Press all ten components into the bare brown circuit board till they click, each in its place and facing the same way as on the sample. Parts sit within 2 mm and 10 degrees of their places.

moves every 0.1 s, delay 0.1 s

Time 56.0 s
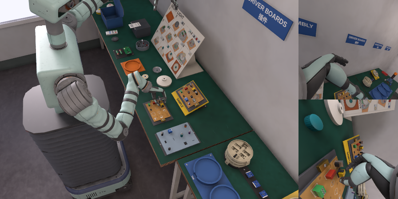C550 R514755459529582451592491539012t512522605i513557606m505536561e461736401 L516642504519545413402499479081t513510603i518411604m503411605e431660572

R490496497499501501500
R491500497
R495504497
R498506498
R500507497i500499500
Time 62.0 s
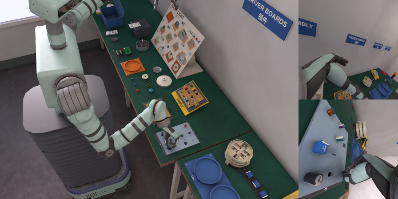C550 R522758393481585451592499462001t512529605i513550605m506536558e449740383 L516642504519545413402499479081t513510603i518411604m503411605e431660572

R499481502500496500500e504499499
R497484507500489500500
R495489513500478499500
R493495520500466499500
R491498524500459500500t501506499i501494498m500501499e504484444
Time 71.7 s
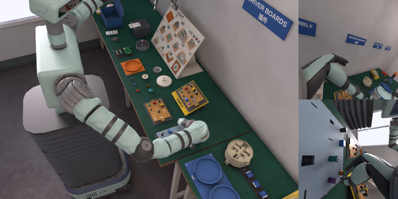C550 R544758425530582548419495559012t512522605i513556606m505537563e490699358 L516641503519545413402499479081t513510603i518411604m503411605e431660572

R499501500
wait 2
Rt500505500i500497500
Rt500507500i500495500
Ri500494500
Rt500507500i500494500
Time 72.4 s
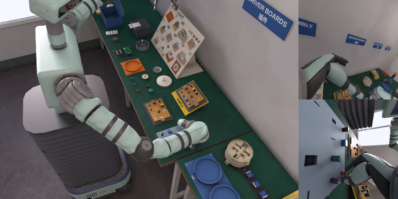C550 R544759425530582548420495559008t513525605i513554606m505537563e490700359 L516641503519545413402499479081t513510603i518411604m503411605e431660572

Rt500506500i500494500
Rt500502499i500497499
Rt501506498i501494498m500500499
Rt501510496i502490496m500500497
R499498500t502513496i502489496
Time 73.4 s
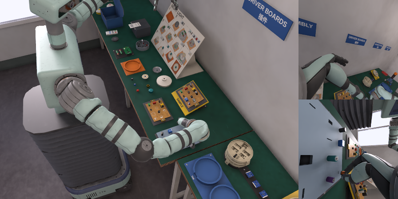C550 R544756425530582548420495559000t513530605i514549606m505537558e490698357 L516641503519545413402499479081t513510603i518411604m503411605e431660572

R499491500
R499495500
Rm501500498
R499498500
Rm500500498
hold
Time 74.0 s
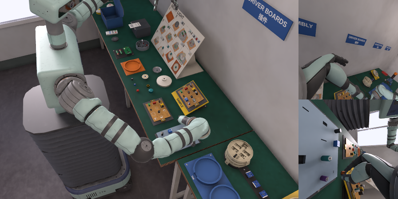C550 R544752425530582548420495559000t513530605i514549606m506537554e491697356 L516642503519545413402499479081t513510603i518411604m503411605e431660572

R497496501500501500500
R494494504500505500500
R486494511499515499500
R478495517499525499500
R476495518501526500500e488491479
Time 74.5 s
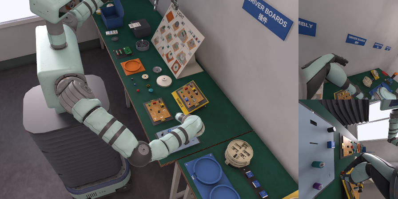C550 R540751428538583541430497571000t513530605i514549606m505537553e488696352 L516642503519545413402499479081t513510603i518411604m503411605e431660572

R479497516501522500500
R482498515500520500500
R483499515500519500500e507481498
R481499515501518500500e503494500
R477498519501520500500t502512496m500501499e487532502
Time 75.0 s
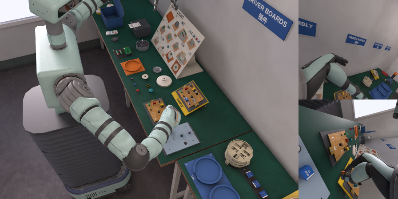C550 R530750436552582523464497593000t512530605i514549606m505537553e486688345 L516642503519545413402499479081t513510603i518411604m503411605e431660572

R475498521501525500500e473561508
R478497519501530499500
R476498522500534499500
R470499529499542499500
R469500530500543499500
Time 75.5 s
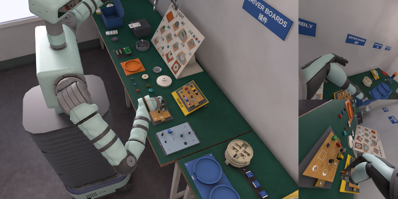C550 R517750447556583494517496599001t513530605i514549606m505538553e474716353 L516641503519545413402499479081t513510603i518411604m503411605e431660572

R473502525500536499500
R480505517499525499500
R489506508499512499500
R496506502
hold
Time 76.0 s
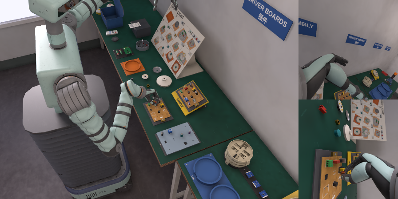C550 R507753456548582469560495580001t513530605i514549606m505538553e455738382 L516641504519545413402499479081t513510603i518411604m503411605e431660572

hold
hold
hold
R499503499
R499508498
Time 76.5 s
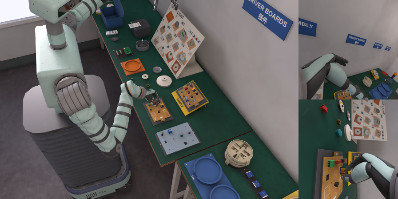C550 R507754456548582469560495580001t513530605i514549606m505538553e454738382 L516642504519545413402499479081t513510603i518411604m503411605e431660572

R499507498
R500504499
R500503499
R499502499
hold
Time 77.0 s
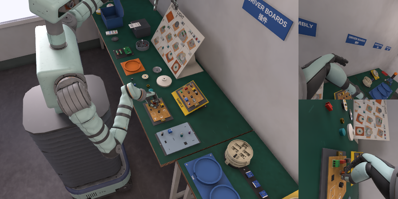C550 R507757456548582469560495580001t513530605i514549606m505538553e454738381 L516642504519545413402499479081t513510603i518411604m503411605e431660572

R499500499
hold
hold
hold
Rt501506498i500494498
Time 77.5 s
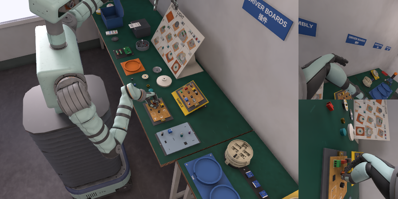C550 R507758456548582469560495580001t513530605i514549606m505538553e454738381 L516642504519545413402499479081t513510603i518411604m503411605e431660572

Rt500499500i500499500
Ri500501500
Rt500499500i500502500
Rt500498500i500502500
Rt500497500i500503500
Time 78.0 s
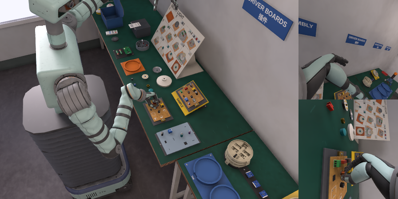C550 R506758456548582469560495580004t513528605i513552606m505538553e454738381 L516642504519545413402499479081t513510603i518411604m503411605e431660572

Rt500496500i500504500
Ri500502500m500498503
Rm500499503
Rm500499507
R500498500m500500506
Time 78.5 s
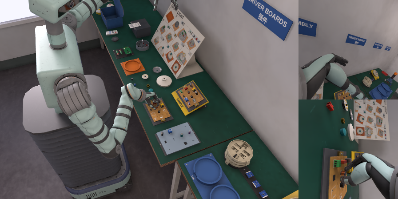C550 R506758456548582469560495580009t513524605i513555606m505537555e454738381 L516642504519545413402499479081t513510603i518411604m503411605e431660572

hold
R499496499m500500504
R499494499m500500502
R498493498i499499500m500500502
R496493496501499499500
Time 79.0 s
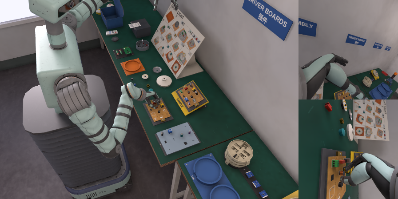C550 R507756456548582469560495580009t513524605i513555606m505536562e454738381 L516642504519545413402499479081t513510603i518411604m503411605e431660572

R494494494i499500499
R492497493501499499500
R493500494e500499491
R497503496501500500500
R500506498
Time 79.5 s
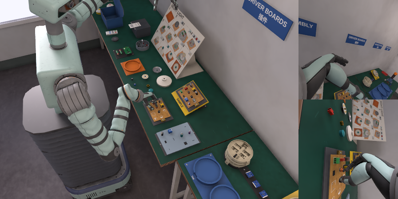C550 R504755453550582471558493581009t513524605i513554605m505536563e453738377 L516642504519545413402499479081t513510603i518411604m503411605e431660572

R501507499
R501510498
R502512497i500500501
R502513497
hold
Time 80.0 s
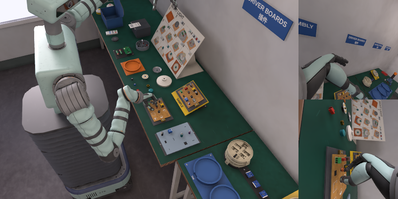C550 R504756453551581472558490581009t513524605i513554605m505536563e453738376 L515641504519545413402500479081t513510603i518411604m503411605e431660572

Ri500500501
hold
hold
R501504498t500498499i500504501
R499496499t500498500
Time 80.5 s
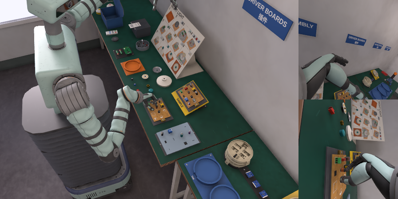C550 R504756453552581473558490581009t513524605i513554605m505536563e453738376 L515641504519545413402500479081t513510603i518411604m503411605e431660572

R500489500i500504501
R501485498499502501500
R505485490499509500500i500500499
R513487482500517500500i500499499e494503514
R526492470500528501500e493504521
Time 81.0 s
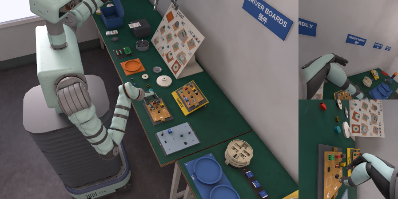C550 R506751450547582467566493575012t512522605i513557606m505536563e451739379 L516641504519545413402499479081t513510603i518411604m503411605e431660572

R537497460500538501500e498503526
R541499455500543501500e506500528
R543499453500544500500e511497532
R542498452500544500500e516494535
R539498453500542500500e523489534
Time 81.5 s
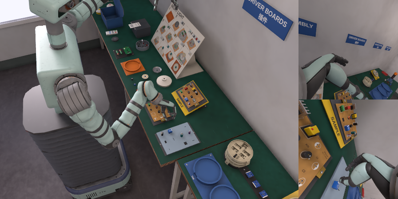C550 R526750427511583446599495511012t512522605i513557605m505536563e452740393 L516642504519545413402499478081t513510603i518411604m503411605e431660572

R531500461500534500500e524487526
R522501472500525499500e521488517
R513500484499514499500e514493508
R505500493499505499500
hold
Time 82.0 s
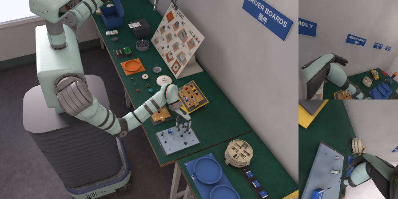C550 R538751412484583447593496464012t512522605i513557605m505536563e462735405 L516642504519545413402499478081t513510603i518411604m503411605e431660572

hold
hold
hold
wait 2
R500504499
R500509499
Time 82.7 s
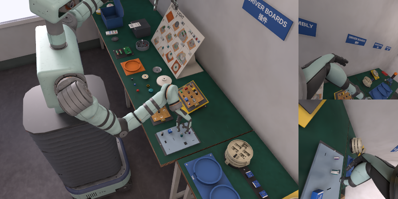C550 R538751412484583447593495464012t512522605i513557605m505536563e462735405 L516641504519545413402499479081t513510603i518411604m503411605e431660572

R499512499
R499512499
R499509499
R500504500501500500500
R500501500
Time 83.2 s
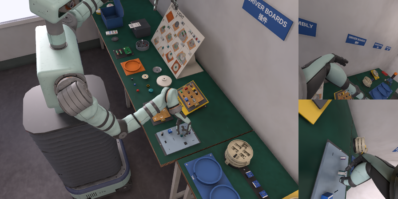C550 R538757412484583447593495464012t512522605i513557605m505536563e461735403 L516641504519545413402499479081t513510603i518411604m503411605e431660572

hold
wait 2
Rt500506500i500496500
hold
Rt500506499i500496500
Rt500506499i500495500
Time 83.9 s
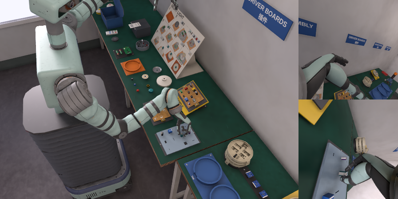C550 R538758412484583447593495464006t513527605i513554605m505536563e461735403 L516642504519545413402499479081t513510603i518411604m503411605e431660572

Rt500505500
Rt500501500i500498500
Rt501503499i501496499m500500499
Rt501507497i501492497m500500497
Rt501510496i502490496
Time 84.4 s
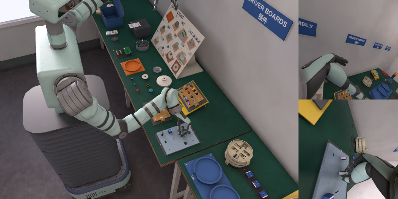C550 R538758412484583447593495464003t513529605i513551606m505536562e461735403 L516642504519545413402499479081t513510603i518411604m503411605e431660572

Rm500500497
R499496499t501511497i502490497m500500497
R499492499
R499486499m500500497
R499481499
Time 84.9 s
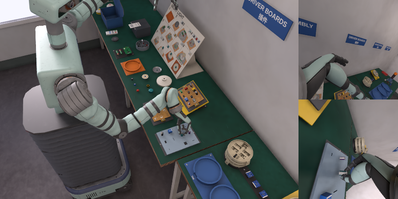C550 R538756412484583447593495464001t513530604i514550605m505537558e461735404 L516642504519545413402499479081t513510603i518411604m503411605e431660572

R498482501500496500500
R495485503500490500500m500500498
R492489506500479500500e494506475
R488494510500467500500e493507453
R484498512500458500500m500501498e493504439
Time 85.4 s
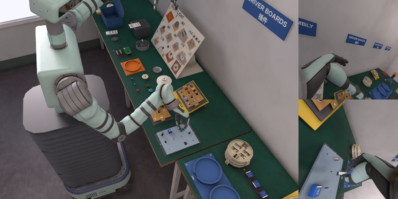C550 R536748414497583445599495487001t513530604i514550605m505537555e460736400 L516642504519545413402499479081t513510603i518411604m503411605e431660572

R483500513500454500500e495496433
R483500513500454501500e500486431
R483500512500453501500e506476431
R483500512501453501500e510467433
R484500511501453501500
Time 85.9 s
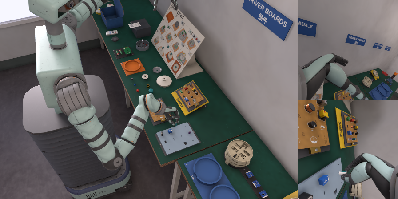C550 R529748422541583461574495567002t513530604i514550605m505538553e459732365 L516642503519545413402499479081t513510603i518411604m503411605e431660572

R485499511501453501500
R485499511501452501500
R486499511501453501500
R487498511501454501500
R489498509501456501500e540438498
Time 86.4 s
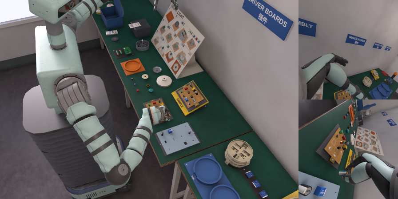C550 R521749430555583506494496600002t513530604i514550605m505538553e469706339 L516641503519545413402499478081t513510603i518411604m503411605e431660572

R494498507500462501500e531459507
R496497507500465500500e518489512
R492497510501461501500e513510518
R490497512501457501500
R492499512501462501500
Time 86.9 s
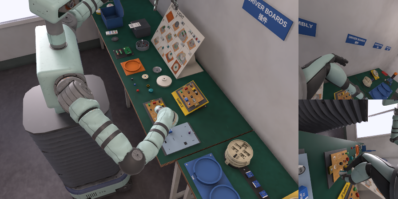C550 R516749436536584542428496569002t513530604i514550605m505538553e482691342 L516641503519545413402499479081t513510603i518411604m503411605e431660572

R494503509501471501500t502510496
R496506505500483500500
R498506502499493500500
R499504500
hold
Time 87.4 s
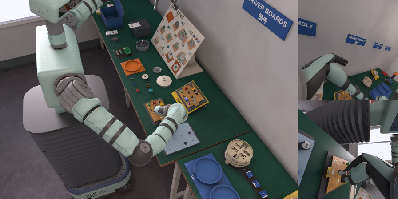C550 R513752440517583553407495538002t513530604i514550605m505538553e488696353 L516642503519545413402499479081t513510603i518411604m503411605e431660572

R499499500
R499498500500500499500
hold
R499499500
R499503500
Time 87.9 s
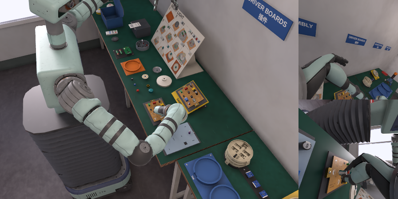C550 R513752440517583552407496538002t513530604i514550605m505538553e488696353 L516642503519545413402499479081t513510603i518411604m503411605e431660572

R500507499
R500507499500499500500
R499505500
R499503500
R499501500
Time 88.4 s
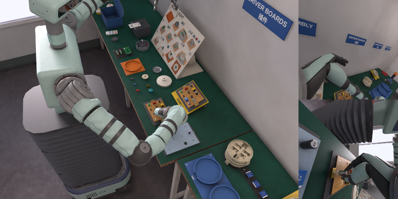C550 R513756440517583553407495537002t513530604i514550605m505538553e488698354 L516642503519545413402499479081t513510603i518411604m503411605e431660572

R499500500
R499500500
R499500500
hold
hold
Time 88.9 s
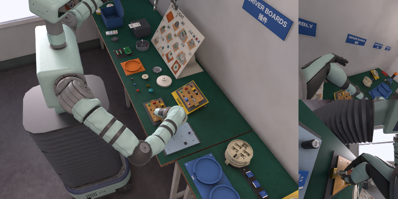C550 R513756440517583553407495537002t513530604i514550605m505538553e488699354 L516641503519545413402499479081t513510603i518411604m503411605e431660572

hold
Rt502509498i501491497
Rt500504499i500496499
Rt500499500i500501500
hold
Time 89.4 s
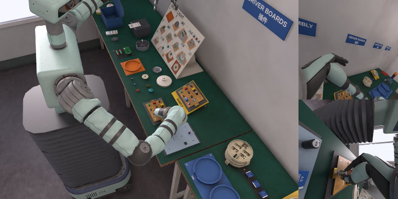C550 R513756440517583553407495537002t514529604i514551605m505538553e488699354 L516641503519545413402499479081t513510603i518411604m503411605e431660572

Rt500498500i500502500
Rt500498500i500502500
Ri500502500
Rt500498500m500500501
Rt500498500m500499505
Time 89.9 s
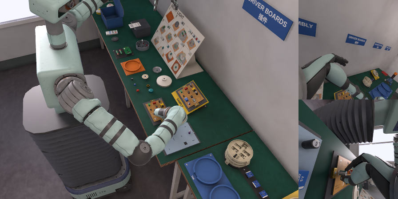C550 R513756440517583553407495537007t513527604i514554605m505538553e488699354 L516641503519545413402499479081t513510603i518411604m503411605e431660572

R499498500i499501500m500500505
R499497500t499498500m500499504
R499495499m500500502
R499493499m500500502
R501491499501500501500
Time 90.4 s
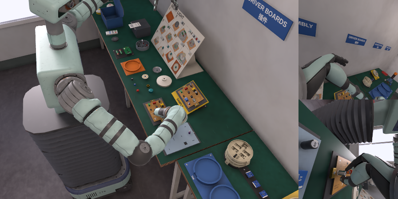C550 R513755440517583553407496537009t513524604i513555606m505537558e488699354 L516642503519545413402499479081t513510603i518411604m503411605e431660572

R504491498501499502500m500500502
R507495496m500500502
R508498495500499501500
R505501496m500500502
R501504498
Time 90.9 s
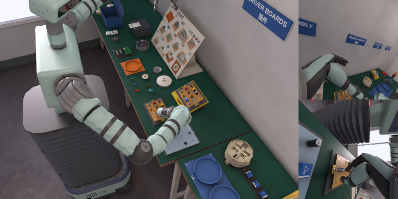C550 R516753438514583554407493535009t513524604i513555606m506537561e489697355 L516642503519545413402499479081t513510603i518411604m503411605e431660572

R500506500
R500508501
R500510502
R500513503i500499500
hold
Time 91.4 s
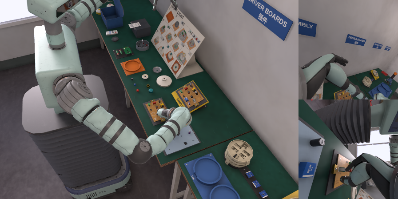C550 R516754438514583555407492535009t513524604i513555605m506537562e489699356 L515641503519545413402500479081t513510603i518411604m503411605e431660572

R501513502
Ri500500501
hold
Rt500498500i500502501
R501506500i500503501
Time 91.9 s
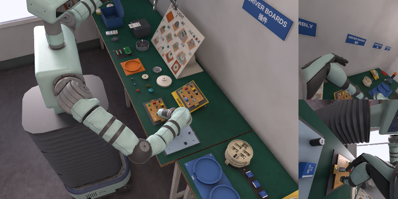C550 R516754438513583555407491535009t512524604i513554605m506537562e489699356 L516641503519545413402500479081t513510603i518411604m503411605e431660572

R500497499e502494496
R499492499e502491495
R498489498500501499500
R496488489500506499500
R493490478499513499500
